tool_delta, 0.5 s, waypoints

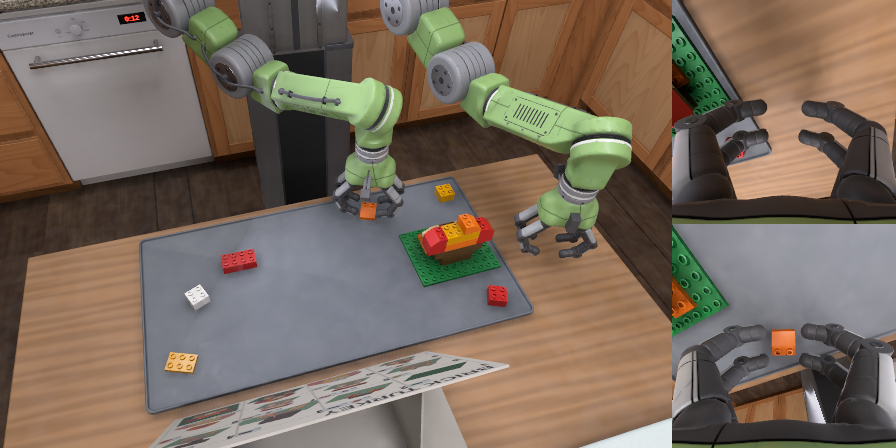R 65 769 690, 0 100 0, -99 0 13, 34, tips 18 -25 131, 18 25 131, -18 25 130, -18 -25 131. L 392 753 579, -1 100 0, 99 1 -12, 34, tips 18 25 130, 18 -25 131, -18 -25 131, -18 25 131. Base. Camera 806, 0 76 65, 100 0 0

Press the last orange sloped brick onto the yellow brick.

R501500518500500500501t500500500i500500500m500500500r500500500 L500500500500500500499t500500500i500500500m500500500r500500500 B500500500
